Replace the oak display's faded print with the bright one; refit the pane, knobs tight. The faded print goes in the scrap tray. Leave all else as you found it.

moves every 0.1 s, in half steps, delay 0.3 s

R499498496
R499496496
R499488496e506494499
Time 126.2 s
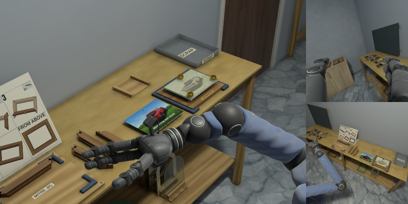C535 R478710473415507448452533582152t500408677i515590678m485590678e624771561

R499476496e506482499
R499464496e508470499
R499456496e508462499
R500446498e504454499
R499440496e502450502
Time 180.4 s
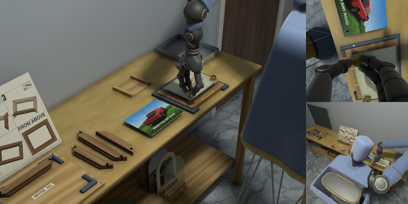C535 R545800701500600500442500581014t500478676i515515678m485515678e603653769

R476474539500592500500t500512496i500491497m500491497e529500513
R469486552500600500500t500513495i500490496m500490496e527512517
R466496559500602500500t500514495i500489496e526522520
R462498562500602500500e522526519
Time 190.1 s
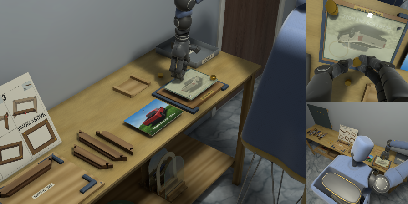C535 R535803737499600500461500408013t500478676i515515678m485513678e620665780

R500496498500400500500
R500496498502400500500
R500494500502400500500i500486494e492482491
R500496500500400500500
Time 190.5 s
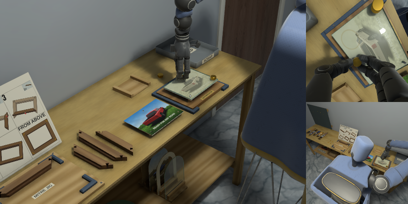C535 R535803737500600499532499405013t500479676i515515678m485513678e619660778

R500496500500400500500e490476488
R500494500500400500500
R500496498502400500500
R500496500502400500500e487478486
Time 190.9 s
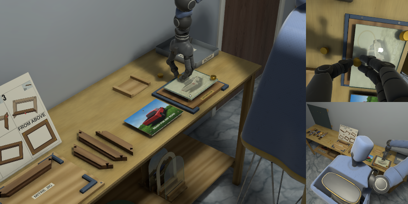C535 R535803737500600499582500443013t500479676i515515678m485513678e617656776

R498494500500400500500
R498494500500400500500e487476484
R498496500500400502500
R498494500500400502500e487474482
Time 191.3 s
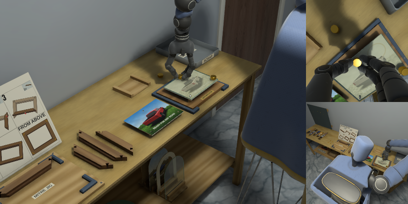C535 R535803736501600500598500521013t500479676i515515677m485513678e614650773

R498494500500400500500
R498496498502400500500
R498494498502400500500e484476480
R498494498500400500500
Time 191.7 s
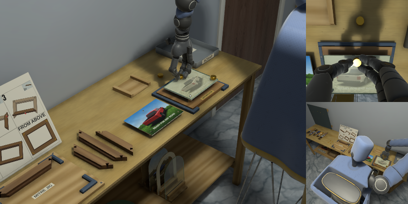C535 R535803736500600499559500581013t500479676i515515677m485513678e611645769

R498494500500408500500e487478482
R498494498500444500500
R498494498500480500500
hold
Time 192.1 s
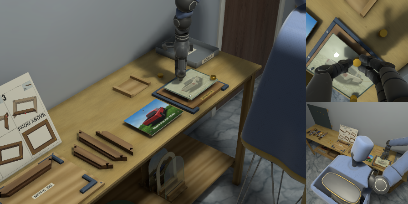C535 R535803737501600500491500600013t500479676i515515677m485513678e608639765

hold
Rt500512495i500490496m500491496e506512509
R498496498500504502500t500504499i500497499m500497499e511520516
R498496498500508502500t500499500i500501500m500501500e514526520
